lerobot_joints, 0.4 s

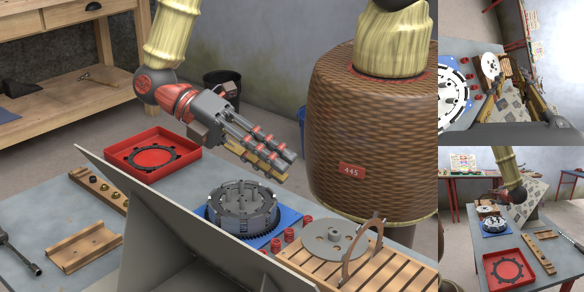R joints 31 33 32 92 54 83 -55, 497 -25 163, -1 94 -35, 26 33 90, 31. Torso joints 271. Camera 1154 331 620, -71 -51 -49, -57 82 -3
{"j1.pos": 31.4, "j2.pos": 33.3, "j3.pos": 31.7, "j4.pos": 91.9, "j5.pos": 53.6, "j6.pos": 82.8, "j7.pos": -55.2, "grip.pos": 24, "t1.pos": 271.4}

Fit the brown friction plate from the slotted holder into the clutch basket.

{"j1.pos": 26.7, "j2.pos": 37.1, "j3.pos": 34.2, "j4.pos": 92.9, "j5.pos": 68.4, "j6.pos": 87.9, "j7.pos": -53.9, "grip.pos": 24, "t1.pos": 271.4}
